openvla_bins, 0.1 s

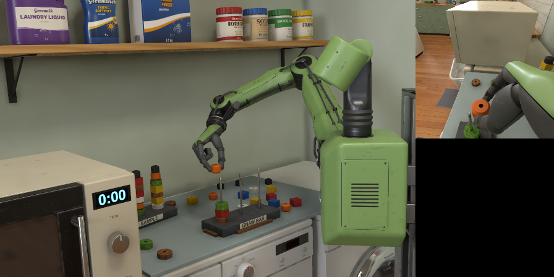R 20 83 1352, 30 90 -32, -87 12 -47, 12, tips 15 27 124, 15 64 125, 7 45 63, -10 44 55. Base. Camera 508, -5 -98 -17

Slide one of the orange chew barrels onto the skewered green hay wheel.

130 130 123 128 125 127 0 128 128 128 128 128 128 128 128 128 128 128 128 128 128 128
